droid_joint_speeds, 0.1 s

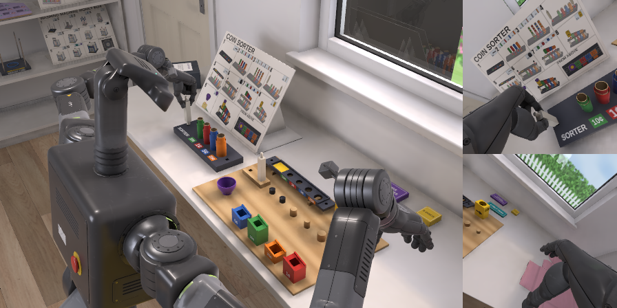R joints 94 85 -50 117 -93 90 -149, 418 -394 274, 0 0 -100, 100 0 0, 96, tips 15 -12 123, 21 106 124, 4 106 125, -13 107 122, -28 104 102. L joints 82 81 -67 69 93 -58 -12, 522 618 111, 0 -1 -100, -100 -5 0, 4, tips 16 -32 124, 16 -59 125, 6 -45 63, -10 -43 56, -22 -42 51. Torso joints 188. Base. Camera -201 -881 985, 43 72 -55, 85 -53 -3

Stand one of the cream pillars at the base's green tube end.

[0.00, 0.00, 0.00, 0.00, 0.00, 0.00, 0.00, 0.00, 0.000, 0.000, 0.000, 0.000, 0.000, 0.000, 0.000, 0.000, 0.000, 0.000, 0.000, 0.000, 0.000, 0.000, 0.000, -0.05, 0.01, -0.01, 0.01, 0.02, 0.06, -0.01, 1.00, 0.000, 0.000, 0.000, 0.000, 0.000, 0.000, 0.000, 0.000, 0.000, 0.000, 0.000, 0.000, 0.000, 0.000, 0.000, 0.000, 0.000, 0.000, 0.00]
